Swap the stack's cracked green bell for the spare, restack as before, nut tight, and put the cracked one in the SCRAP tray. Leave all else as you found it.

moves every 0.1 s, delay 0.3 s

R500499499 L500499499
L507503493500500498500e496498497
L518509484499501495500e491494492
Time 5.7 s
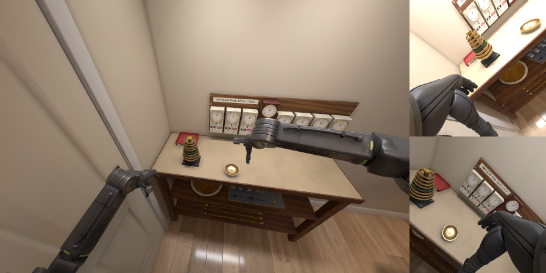C539 R546602350500600500515500599081t513490603i518589604m503590605r489590602l476588586e605548284 L442643337500600500485500401080t513510603i518411604m503411605r489410602l476412586e411620247 E509539

L531516473498501491500e488493485
L541521464497502487500e496498477
R501500498 L548522457497501484500e507505470
L551520454497500483500
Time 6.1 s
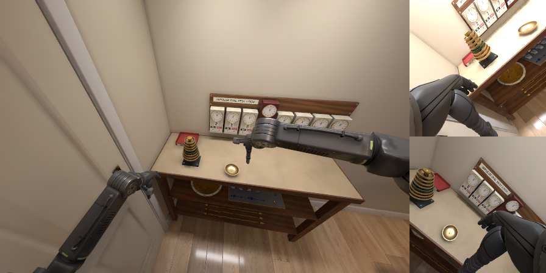C539 R546602350500600500515500599081t513490603i518589604m503590605r489590602l476588586e605548284 L445644335503600499485500401080t513510603i518411604m503411605r489410602l476412586e410619246 E509539

L552515451497498482500
L552510449496497481500
L548505452496495481500
L541502457497495483500
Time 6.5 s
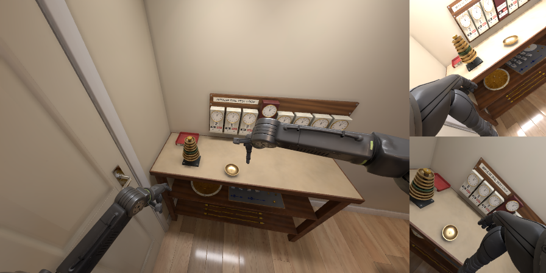C539 R546602350500600500515500599081t513490603i518589604m503590605r489590602l476588586e605548284 L460651322519598497484500401080t513510603i518411604m503411605r489410602l476412586e410620237 E509539

L530500469498495487500
L517499482
hold
hold
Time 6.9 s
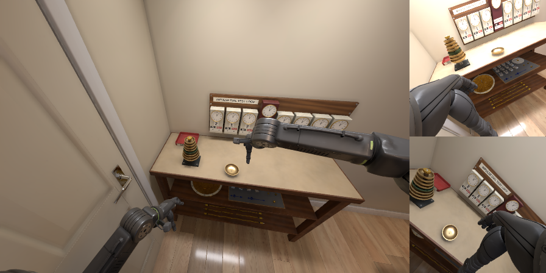C539 R546602351500600500515500599081t513490603i518589604m503590605r489590602l476588586e605548284 L476653308538592495489499401080t513510603i518411604m503411605r489410602l476412586e418622223 E509539

hold
hold
hold
hold
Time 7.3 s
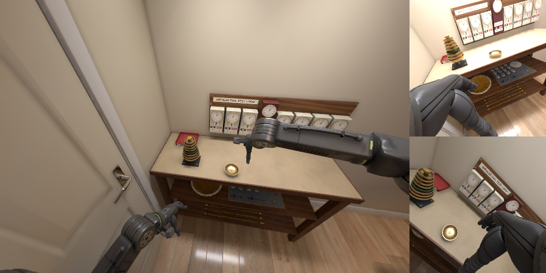C539 R546602351500600500515500599081t513490603i518589604m503590605r489590602l476588586e605548284 L479653305542590495491499400080t513510603i518411604m503411605r489410602l476412586e421622218 E509539

hold
L500499498
hold
hold
L500500498
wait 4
Ri501500500r500491501l500498501
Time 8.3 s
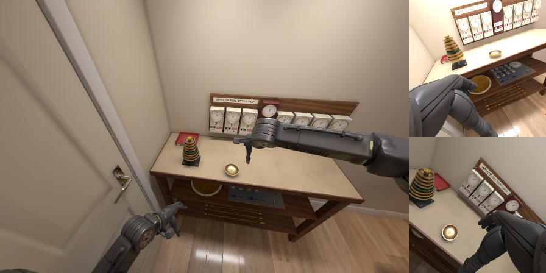C539 R546602351500600500515500599081t513490603i518589604m503590605r489590602l476588586e605548284 L479653304543590495491499400080t513510603i518411604m503411605r489410602l476412586e421622218 E509539

Rm501500500r500464495l502480506
Ri502500500m502500500r502447473l505455497
Rr502457456l506449473
Rl503468461
Rl502490471
Rl500500486
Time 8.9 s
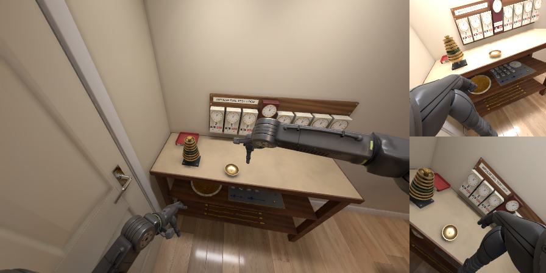C539 R546602351500600500515500599081t513490603i519589604m505590605r490542587l479553589e605548284 L479653304543590495491499400080t513510603i518411604m503411605r489410602l476412586e421622218 E509539

Rr500501496l501501495
R498496499
R493484500500499500500e496489502
R485462501500497501500r500500499e490472503
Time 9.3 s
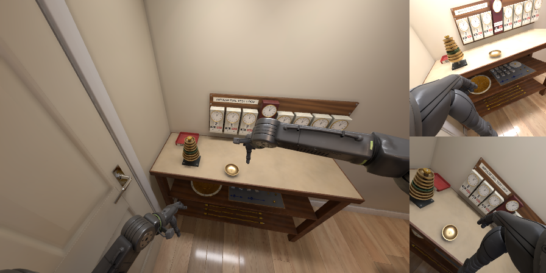C539 R546602351500600500515500599081t513489603i520589604m505590605r491533559l482532552e605548284 L479653304543590495491499400080t513510603i518411604m503411605r489410602l476412586e421622218 E509539

R475438499500495501500e483452502
R465417494500493501500e477436498
R460406486500492500500e472428492
R459407479500492499500e470428486
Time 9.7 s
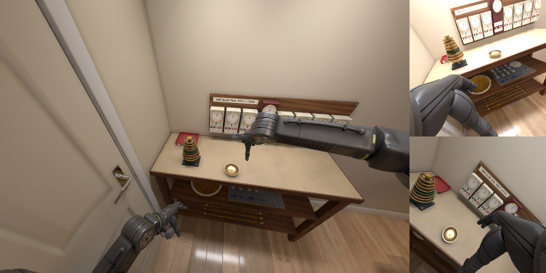C539 R543596351500600500513501599081t513489603i520589604m505590605r491534556l482533550e603545284 L479653304542590495491499400080t513510603i518411604m503411605r489410602l476412586e421622218 E509539

R464420476500493499500e472437482
R473441478500495499500e479454484
R484465485500497500500e487472489
R493483492
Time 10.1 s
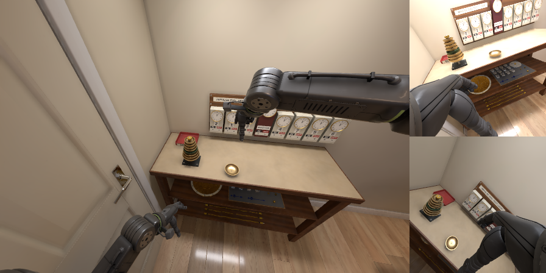C539 R532567347500600500505500600081t513489603i520589604m505590605r491534556l482533550e596523283 L479653304543590495491499400080t513510603i518411604m503411605r489410602l476412586e421622218 E509539

hold
hold
hold
hold
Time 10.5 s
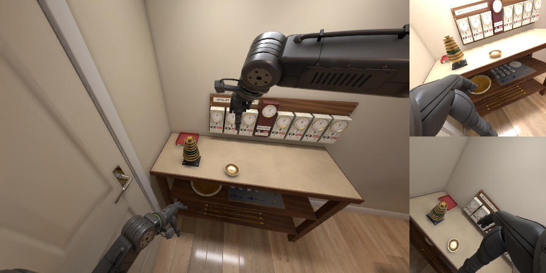C539 R526556343500600500502500600081t513489603i520589604m505590605r491534556l482533550e591512279 L479653304543590495491499400080t513510603i518411604m503411605r489410602l476412586e421622218 E509539

hold
hold
R501499498
hold
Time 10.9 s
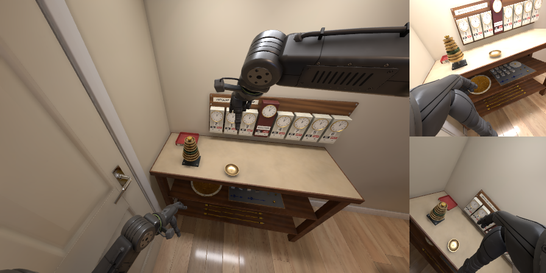C539 R526556343500600500501500600081t513489603i520589604m505590605r491534556l482533550e590511279 L479653304543590495491499400080t513510603i518411604m503411605r489410602l476412586e421622218 E509539

hold
R500499498
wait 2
B501500501
B507499506
B516498515
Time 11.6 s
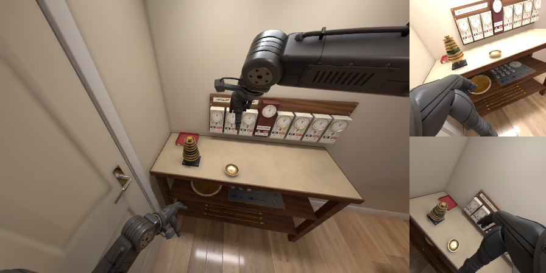C539 R526556343500600500501500600081t513489603i520589604m505590605r491534556l482533550e591511278 L479653304543590495491499400080t513510603i518411604m503411605r489410602l476412586e421622218 E509539

B527497525
B536496533
B543496540
B549496546
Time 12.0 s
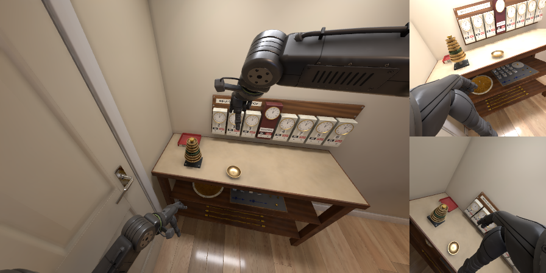C539 R526555343500600500501500600081t513489603i520589604m505590605r491534556l482533550e591511278 L479653305543590495491499400080t513510603i518411604m503411605r489410602l476412586e421622220 E509539

B553496549
B554495551
B554495551
B552496549
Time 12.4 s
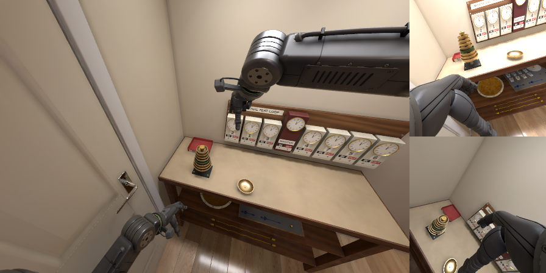C539 R526556343500600500501500600081t513489603i520589604m505590605r491534556l482533550e590511274 L479653305542590495491499400080t513510603i518411604m503411605r489410602l476412586e420622217 E509539

B548496544
B542496539
B534496532
B525497524
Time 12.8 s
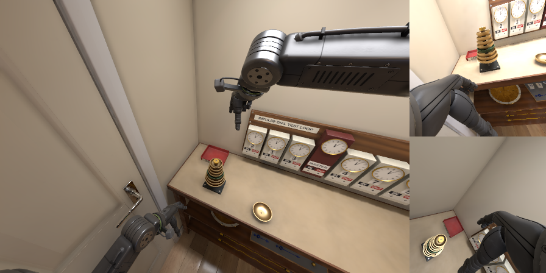C539 R526556343500600499501501600081t513489603i520589604m505590605r491534556l482533550e590511274 L479653304542590495491499400080t513510603i518411604m503411605r489410602l476412586e420622216 E509539

B515498514
hold
hold
hold
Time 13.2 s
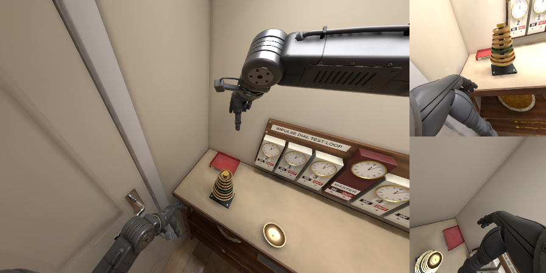C539 R526556342500600499501501600081t513489603i520589604m505590605r491534556l482533550e590511275 L479653303543590495491498400080t513510603i518411604m503411605r489410602l476412586e420621215 E509539

hold
hold
hold
hold
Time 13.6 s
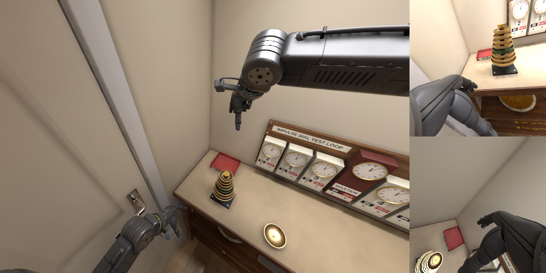C539 R526555342500600500501500600081t513489603i520589604m505590605r491534556l482533550e591511279 L479653304543590495491499400080t513510603i518411604m503411605r489410602l476412586e421622218 E509539

hold
hold
R500501498 L500501498
R500505499e500506501 L500505500e500506501
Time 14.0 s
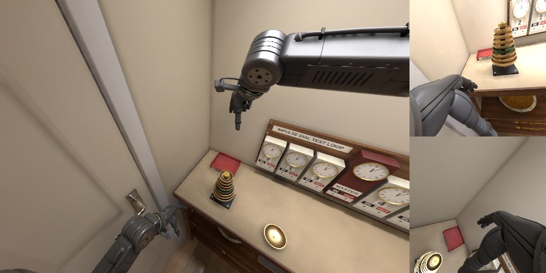C539 R526556343500600499501501600081t513489603i520589604m505590605r491534556l482533550e590511278 L479653304543590495491499400080t513510603i518411604m503411605r489410602l476412586e421622217 E509539

R500510500e500511501 L500510500e500511501
R500516500e500517500 L500516500e500518501
R500522499e500523500 L500521499e500523501
R500527498e500527500 L500527499e500527500
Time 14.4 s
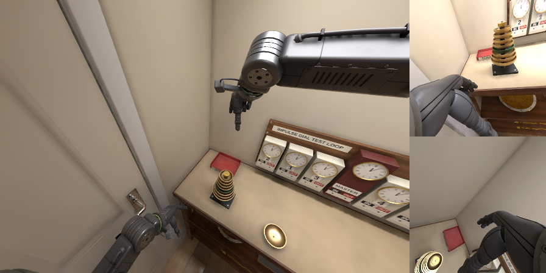C539 R526556343500600500501500600081t513489603i520589604m505590605r491534556l482533550e591511279 L479653304543590495491499400080t513510603i518411604m503411605r489410602l476412586e421621218 E509539

R500533498e501530501 L500533499e501529500
R501533498e501531501 L500534499e501529500
R501531499e501530501 L501531499e500529500
R501529499e500529501 L501529499e500528500
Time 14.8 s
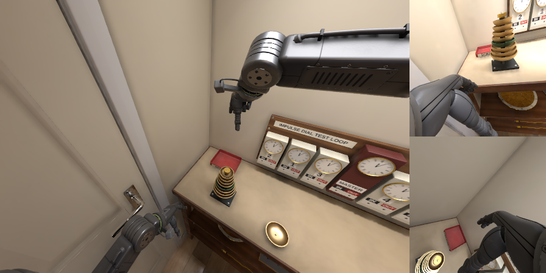C539 R526556343500600500501500600081t513489603i520589604m505590605r491534556l482533550e590510279 L479653304543590495491499400080t513510603i518411604m503411605r489410602l476412586e421621218 E509539

R500528499e500528501 L500528499e500528500
R500527498e500528501 L500527499e500528501
R500527498e500528501 L500527499e500528500
R500526499e500528500 L500526499e500528501
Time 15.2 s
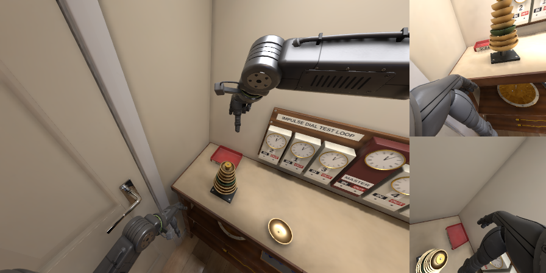C539 R526558343500600500501500600081t513489603i520589604m505590605r491534556l482533550e591511279 L479655304543590495491499400080t513510603i518411604m503411605r489410602l476412586e421621218 E509539

R500527499e500528501 L500527499e500528501
R500527499e499528500 L500527499e500528501
R500528499e500528500 L500528499e500528500
R500526498e500528500 L500527499e500528501
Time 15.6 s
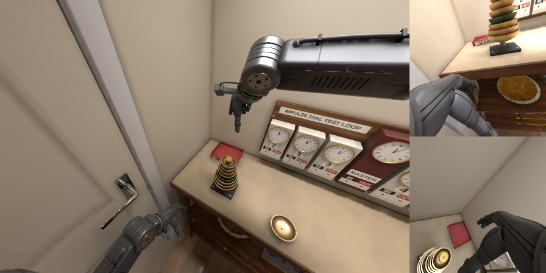C539 R526558343500600500501500600081t513489603i520589604m505590605r491534556l482533550e591511279 L479655304543590495491499400080t513510603i518411604m503411605r489410602l476412586e421621218 E509539

R500527498e500528500 L500527499e500528500
R500525499e500528500 L500526499e500528501
R500527499e500528500 L500527499e500528501
R500527499e500528500 L500527499e500528501
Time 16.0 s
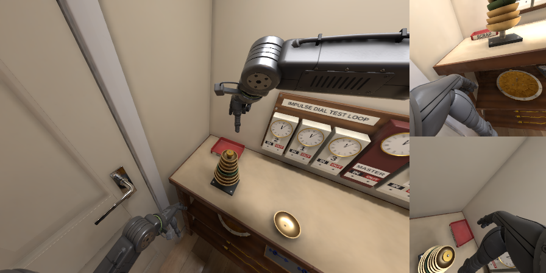C539 R526558343500600500501500600081t513489603i520589604m505590605r491534556l482533550e591511279 L479655304543590495491499400080t513510603i518411604m503411605r489410602l476412586e421621218 E509539

R500528499e500528500 L500528499e500528501
R500527499e500528500 L500527499e500528501
R500527499e500528500 L500527499e501528501
R500526499e500528500 L500526499e501528501
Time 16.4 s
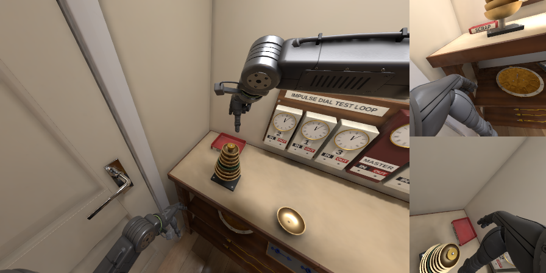C539 R526558343500600500501500600081t513489603i520589604m505590605r491534556l482533550e591511279 L479655304543590495491499400080t513510603i518411604m503411605r489410602l476412586e421621218 E509539

R500525498e500528500 L500526499e501528501
R501522498e500527499 L500523499e500528501
R501518499e499523499 L500518499e500525502
R501512499e499516499 L500511500e500518502
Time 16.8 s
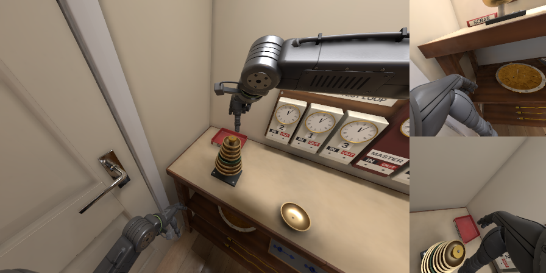C539 R526557343500600500501500600081t513489603i520589604m505590605r491534556l482533550e591511279 L479655304543590495491499400080t513510603i518411604m503411605r489410602l476412586e421621218 E509539

R500506499 Le500509502
hold
hold
E499500
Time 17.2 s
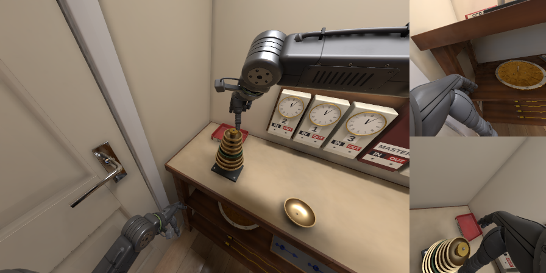C539 R526556343500600500501500600081t513489603i520589604m505590605r491534556l482533550e591511279 L479653304543590495491499400080t513510603i518411604m503411605r489410602l476412586e421621218 E509539

E484502
E455505
E421509
E394513
L501500499 E381515
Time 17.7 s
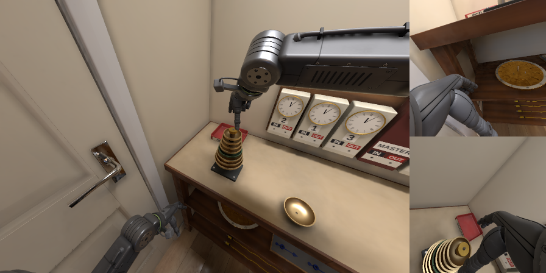C539 R524556343500600500500500600081t513489603i520589604m505590605r491534556l482533550e590511280 L478653304543590495492499400080t513510603i518411604m503411605r489410602l476412586e421622217 E508539

E386514
E408511
E443507
hold
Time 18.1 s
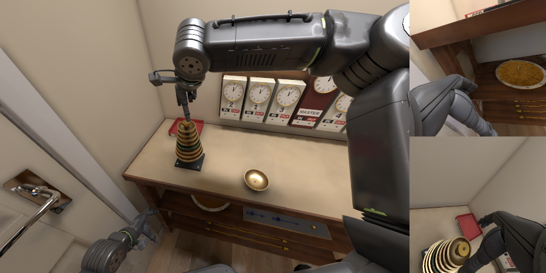C542 R478555343500600500461500592081t513489603i520589604m505590605r491534556l482533550e563510310 L451652289541590512531499405080t513510603i518411604m503411605r489410602l476412586e432621187 E485542

hold
hold
hold
hold
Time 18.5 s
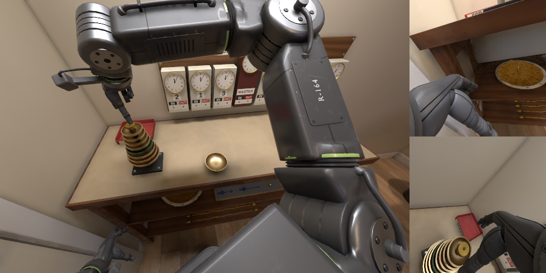C544 R444554330500600500434500576081t513489603i520589604m505590605r491534556l482533550e535509325 L435651270535590524559499419080t513510603i518411604m503411605r489410602l476412586e449620168 E467544

hold
R503507497t500503501i500495501m500497500e501497498
R505515496t500508501i500489501m500492500e503495496
R505520495t500512501i500486501m500488500e503496498
R505522496t500512500i500488500m500488500e501500500
R503521497500499500500t500511500i500489500m500488500
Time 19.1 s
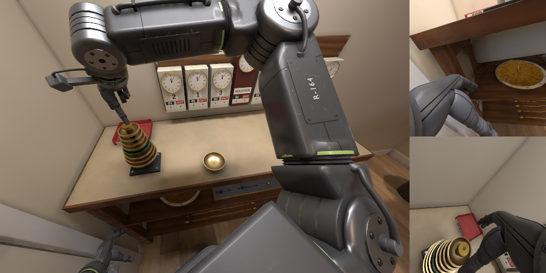C544 R443555330500600500434500575081t513490603i520588605m505589605r491534556l482533550e534509326 L434651270535590525560499420080t513510603i518411604m503411605r489410602l476412586e450620167 E467544

R502519498t500511500i500496500m500489500
R502513499t500507500i500496500m500495500
Rt500501500i500499500m500499500
R501502499t500511499i500493499m500495499r500500498l500500499
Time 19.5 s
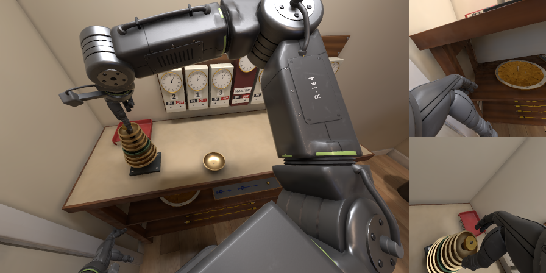C544 R444561329500600500434500575056t513504604i520571606m505574605r491534556l482533550e535509325 L434651270535590525560499420080t513510603i518411604m503411605r489410602l476412586e450620167 E467544

Rt500501500i500498500m500498500r500500499l500499500
Rt500510499i500495499m500494499l500500499
Rt500497500i500502500m500501500l500500501
hold
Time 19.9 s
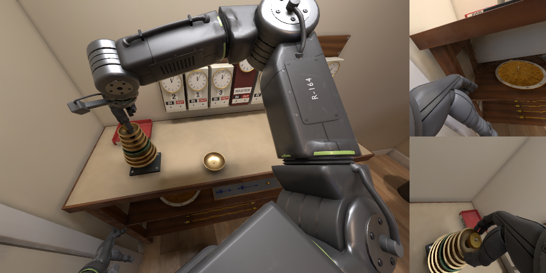C544 R445564328500600500433500574043t513512605i520567605m505568605r491534556l482533550e535510326 L434651270535590525560499420080t513510603i518411604m503411605r489410602l476412586e450620167 E467544

hold
hold
hold
Rt500503500i500497500m500498500
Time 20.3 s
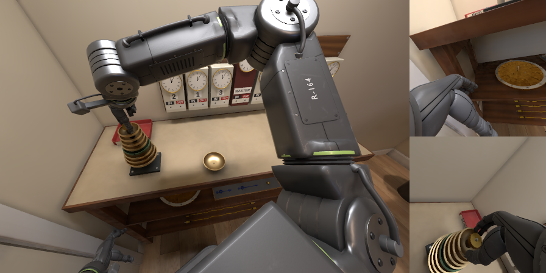C544 R445565328500600500433500574040t513514604i520566605m505566605r491534555l482533550e535510326 L434651270535590525560499420080t513510603i518411604m503411605r489410602l476412586e450620167 E467544

Rt500509500i500492500m500492500
Rt500512500i500488500m500489500
Rt500511500i500488500m500489500
Rt500510500i500489500m500489500
Rt501505498i499497499m500499499l500500499
Rt502517494i498492497m500494497r500500498l500500498
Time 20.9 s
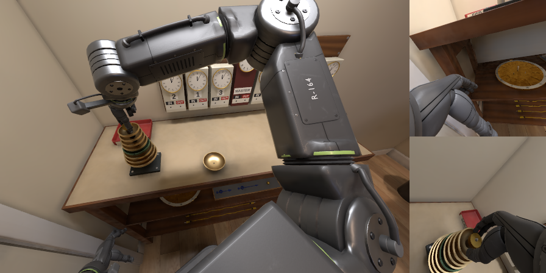C544 R445565328500600500433500574027t513520604i520559605m505560605r491534555l482533551e535510326 L434651270535590525560499420080t513510603i518411604m503411605r489410602l476412586e450620167 E467544

Rt504529487i498487494m499489493l501500498
R501499499500498500500t504530487i498485494m499487494r500500497l501500498
R500499500500487500500t503522492i498488496m500491496l501500498
R500499500500474500500t503519493i498489497m500492497r500500498l501500498
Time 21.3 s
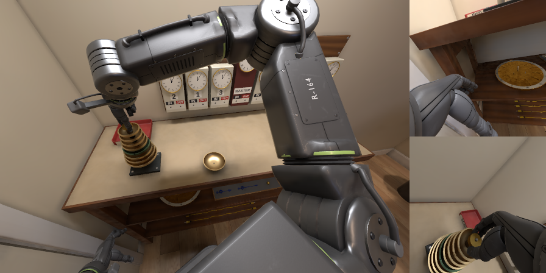C544 R445565328500600500433500574022t512522604i520557606m505556605r491534555l482533550e535510326 L434651270535590525560499420080t513510603i518411604m503411605r489410602l476412586e450620167 E467544

R500499500500464500500r500500498l500500498
R501499499501458500500m500493497r500500498l500500498e519523515
R500499499501456501500
R500499499500456501500t498522492i498486496m501492497r500501498l500501498
